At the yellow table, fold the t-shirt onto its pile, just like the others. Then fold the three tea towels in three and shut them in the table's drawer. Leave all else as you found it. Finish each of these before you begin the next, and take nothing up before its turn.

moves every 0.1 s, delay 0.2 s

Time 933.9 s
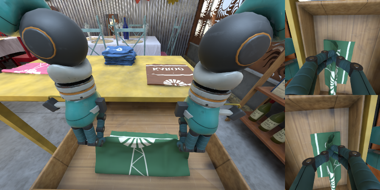C538 R529567286500600492495492400000t500494645i512503646m488504646e578452287 L468565289500600492505508600000t500506645i512499645m488495647e420451287 E500538

R500508514499500500500 L501509515499500500500e502510502
R501508515 L501509514
R501510514499500500500 L500511513499500500500
R500510514 L500510514
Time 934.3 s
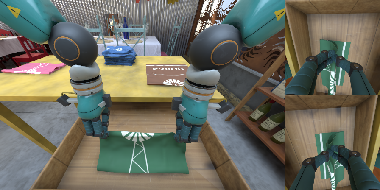C538 R529570292500599490495490401000t500494645i512503646m488504646e578456288 L469569295499599490505510599000t500506645i512499645m488495647e421456288 E500538

R500511513 L501511513
R501511512 L501512511
R501512511 L501513511
R500513510 L500513511
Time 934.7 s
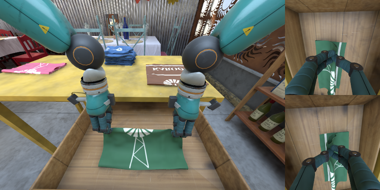C538 R530574297500599489495489401000t500494645i512503646m488504646e577461288 L469573300500599489505511599000t500506645i512499645m488495647e422461288 E500538

R501513510501500500500 L500514510
R501513509 L501514509501500500500
R500514508502500500500 L501515508502500500500
R500515507503500500500 L501515506503500500500
